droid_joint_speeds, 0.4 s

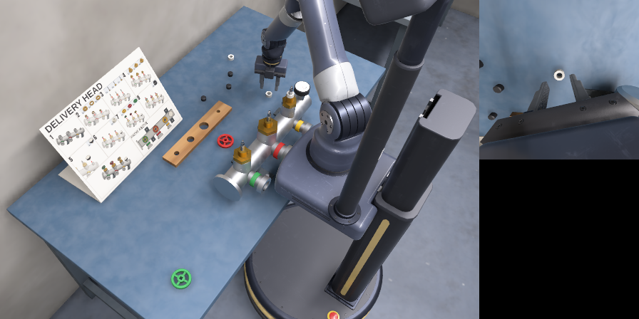R joints 30 53 95 0 33 35, 429 -216 852, -1 0 -100, -91 -42 1, 44. Torso joints 578. Base. Camera -166 812 2026, 33 -48 -81, -81 -59 2

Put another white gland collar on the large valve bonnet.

[0.01, 0.15, -0.03, 0.00, -0.12, 0.00, 0.60, 0.000, 0.000, 0.000, 0.000]
